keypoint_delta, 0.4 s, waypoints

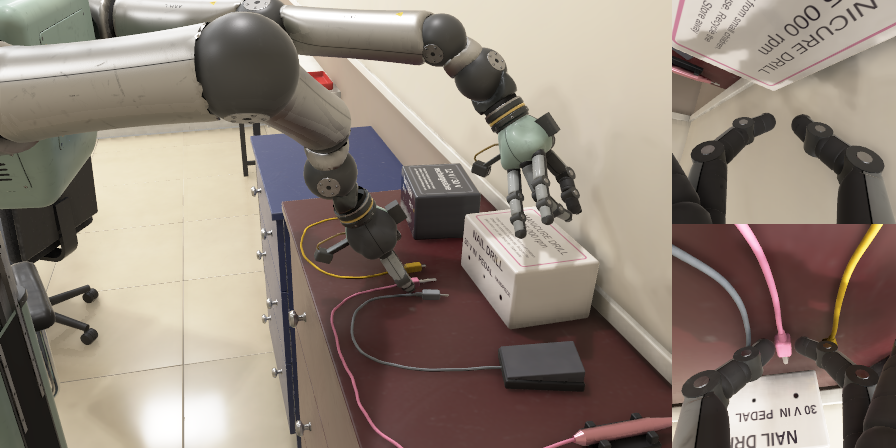R 101 556 880, 49 86 15, -21 -6 98, 16, tips 0 -17 144, 23 99 133, 0 17 147, -23 99 133. L 330 414 839, 51 73 -45, 64 3 77, 13, tips 0 16 144, 23 -102 129, 0 -15 146, -23 -102 129. Camera 1575, -1 46 89, 100 2 0

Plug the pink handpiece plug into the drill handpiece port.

R500503499496500516502502484t500506500i500504496m500490498r500504496 L498505500504500504498499497t500500500i500500500m500500500r500500500
